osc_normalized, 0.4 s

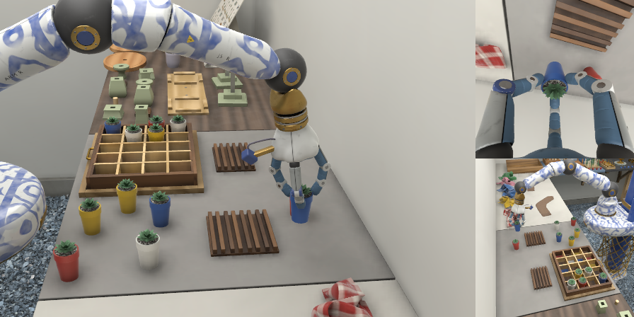R 717 0 120, 20 5 -98, 26 96 10, 39, tips 0 -28 146, 24 13 146, -24 14 146. Base. Camera 477 -896 639, 12 89 -44, 99 -12 2

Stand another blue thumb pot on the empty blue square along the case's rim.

[-0.345, 0.606, 0.046, -0.007, 0.008, 0.123, 0.65, 0.000, 0.000, 0.000, 0.000, 0.000, 0.000, 0.000, 0.000, 0.000, 0.000, 0.000, 0.000]
